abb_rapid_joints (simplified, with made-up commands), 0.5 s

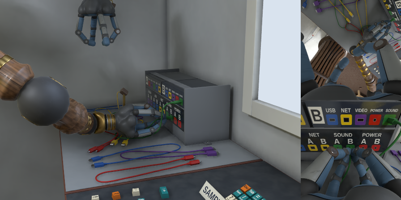R joints 24 55 -114 88 -39 -77 -114, 816 23 866, 100 1 -5, -3 -71 -71, 0, tips 0 -10 178, 7 0 177, 1 9 179, -11 0 179. L joints -66 99 83 112 -102 -92 136, 616 147 1139, 0 0 -100, 100 4 0, 22, tips 0 21 163, 146 0 158, 0 -21 163, -146 0 157. Torso joints 341. Base. Camera 458 -1057 1209, 27 93 -23, 96 -29 -3
T_ROB_R: MoveAbsJ [24.4,54.9,-113.8,88.0,-39.1,-77.5,-113.9], v10, fine, tool0;
T_ROB_R: g_MoveTo 0.0;
T_ROB_R: Set_thumb [0.0,-10.3,178.4];
T_ROB_R: Set_index [7.1,0.2,177.4];
T_ROB_R: Set_middle [0.7,9.2,178.5];
T_ROB_R: Set_ring [-11.0,-0.2,178.6];
T_ROB_L: MoveAbsJ [-65.6,99.0,83.1,111.6,-101.5,-92.4,135.7], v10, fine, tool0;
T_ROB_L: g_MoveTo 22.3;
T_ROB_L: Set_thumb [0.0,21.1,162.6];
T_ROB_L: Set_index [145.8,-0.1,157.5];
T_ROB_L: Set_middle [0.0,-20.8,162.6];
T_ROB_L: Set_ring [-146.1,0.3,157.1];
Set_torso [340.9];
Set_base [0.0,0.0,0.0];

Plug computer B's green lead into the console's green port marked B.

T_ROB_R: MoveAbsJ [24.9,54.9,-114.3,88.7,-39.2,-77.7,-114.1], v20, fine, tool0;
T_ROB_R: g_MoveTo 29.9;
T_ROB_R: Set_thumb [0.0,-22.5,178.9];
T_ROB_R: Set_index [23.1,0.1,179.2];
T_ROB_R: Set_middle [0.1,27.2,179.3];
T_ROB_R: Set_ring [-23.8,0.5,178.7];
T_ROB_L: MoveAbsJ [-65.8,99.1,83.0,111.7,-101.6,-92.4,135.6], v10, fine, tool0;
T_ROB_L: Set_thumb [0.0,20.7,162.5];
T_ROB_L: Set_index [145.8,-0.1,158.0];
T_ROB_L: Set_middle [0.0,-20.0,162.6];
T_ROB_L: Set_ring [-146.2,0.3,157.0];
Set_base [-0.5,-0.1,0.0];
